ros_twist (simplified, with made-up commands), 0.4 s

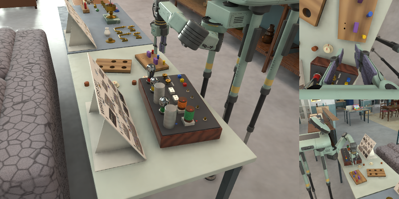R 466 -137 145, 0 1 -100, -98 -22 0, 32. Base. Camera 960 1015 727, -29 -75 -60, -94 34 3

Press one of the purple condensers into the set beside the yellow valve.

twist: {linear: {x: -0.020, y: -0.134, z: -0.112}, angular: {x: -0.01, y: 0.01, z: -0.26}}
gripper: {position: 0.032}
cmd_vel: {linear: {x: 0.000, y: 0.000}, angular: {z: 0.000}}
